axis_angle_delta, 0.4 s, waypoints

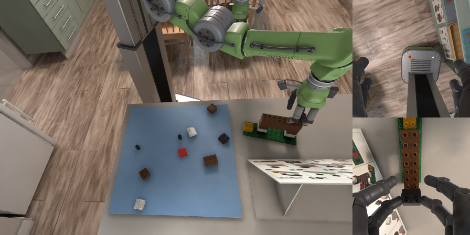R 670 -289 1007, 0 0 -100, -13 99 0, 40, tips 19 -28 146, 18 28 146, -18 21 146, -18 -21 146. L 370 118 987, 0 0 -100, 0 -100 0, 126, tips 18 74 147, 18 -74 147, -18 -74 147, -18 74 147. Base. Camera 526 -744 1565, -33 46 -83, 90 42 -13

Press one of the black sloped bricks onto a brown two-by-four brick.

right position: -0.1 0.0 -1.6; gripper: 4.0; thumb: 0.0 0.0 0.0; index: 0.0 0.0 0.0; middle: 0.0 -1.7 -0.6; ring: 0.0 1.7 -0.6
left position: 0.0 0.0 0.0
base: 0.0 0.0 0.0
